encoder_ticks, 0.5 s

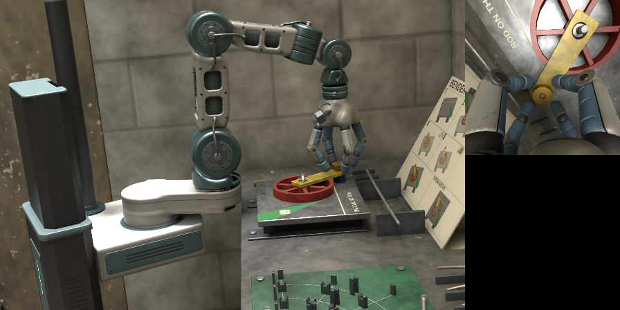R joints 35 -18 -5 117 0 68 -96, 479 -178 97, 1 0 -100, 18 98 0, 49, tips 0 -34 157, 34 0 157, 0 34 157, -34 0 157. Torso joints 516. Base. Camera -379 -1489 572, 39 88 -27, 90 -43 -9
2442,1839,1993,3377,2052,2818,950,49,0,-34,157,34,0,157,0,34,157,-34,0,157,516,0,0,2048

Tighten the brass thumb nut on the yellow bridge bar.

2542,1693,2020,3349,2047,2820,296,30,0,-22,157,23,0,157,0,22,157,-22,0,157,516,0,0,2048
